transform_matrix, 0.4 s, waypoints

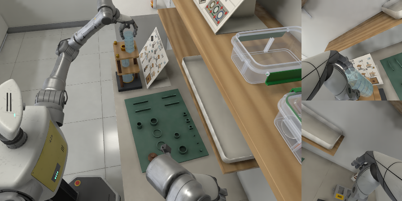R 657 -170 529, 0 0 -100, 100 0 0, 104, tips 9 -10 133, 25 112 135, 7 113 135, -11 113 131. L 392 736 470, 1 -1 -100, -85 -52 0, 52, tips 13 -16 134, 26 -84 135, 7 -85 135, -11 -46 60. Base. Camera 510 -342 1200, 1 62 -78, 100 -1 0
right matrix: 0.000 1.000 -0.003 0.657 1.000 0.000 -0.001 -0.170 -0.001 -0.003 -1.000 0.529; gripper: 0.104; thumb: 0.009 -0.010 0.133; index: 0.025 0.112 0.135; middle: 0.007 0.113 0.135; ring: -0.011 0.113 0.131
left matrix: 0.520 -0.854 0.005 0.392 -0.854 -0.520 -0.009 0.736 0.011 0.000 -1.000 0.470; gripper: 0.052; thumb: 0.013 -0.016 0.134; index: 0.026 -0.084 0.135; middle: 0.007 -0.085 0.135; ring: -0.011 -0.046 0.060
base: 0.000 0.000 0.000

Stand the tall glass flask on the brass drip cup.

right matrix: 0.000 1.000 -0.003 0.657 1.000 0.000 -0.001 -0.169 -0.001 -0.003 -1.000 0.529
left matrix: 0.549 -0.836 -0.004 0.347 -0.836 -0.549 -0.010 0.806 0.006 0.009 -1.000 0.485; gripper: 0.037; thumb: 0.013 -0.034 0.131; index: 0.025 -0.075 0.134; middle: 0.007 -0.076 0.133; ring: -0.011 -0.045 0.061
